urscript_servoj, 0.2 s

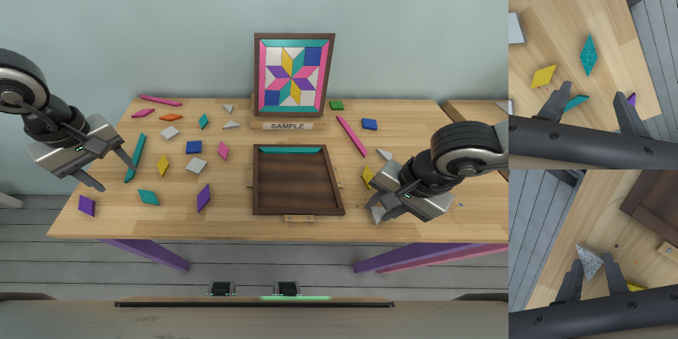R joints -43 118 13 137 -99 53 111, 280 -287 883, 0 0 -100, 74 68 0, 29. L joints 103 78 -108 128 -91 84 -81, 330 300 952, 0 0 -100, -75 66 0, 60. Torso joints 422. Base. Head 0 55. Camera 112 0 1284, 57 0 -82, 0 -100 0
servoj([-0.7464, 2.0666, 0.2299, 2.3841, -1.7364, 0.9202, 1.9421]) # right
rq_move(187) # right
servoj([1.7986, 1.3540, -1.8776, 2.2402, -1.5824, 1.4741, -1.4077]) # left
rq_move(115) # left
set_torso([0.422])
set_base([0.000, 0.000, 0.0000])
set_head([0.0012, 0.9597])

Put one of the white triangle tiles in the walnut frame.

servoj([-0.5445, 1.9990, 0.1904, 2.4105, -1.6047, 1.0421, 1.8096]) # right
rq_move(213) # right
servoj([1.7969, 1.3532, -1.8788, 2.2408, -1.5847, 1.4725, -1.4062]) # left
rq_move(114) # left
set_torso([0.423])
